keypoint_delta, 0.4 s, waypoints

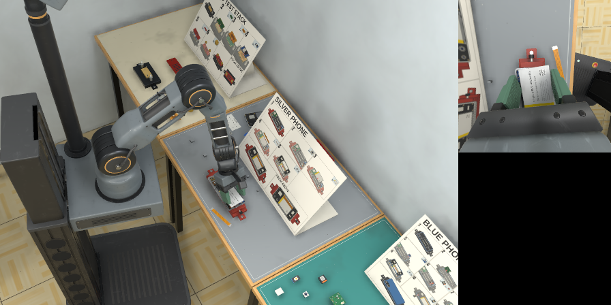R 101 1485 940, 22 89 -39, -79 -7 -61, 55. Base. Camera 1560, 5 80 60, 100 -6 0

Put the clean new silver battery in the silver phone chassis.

R479524549508479463518488490 B500500500
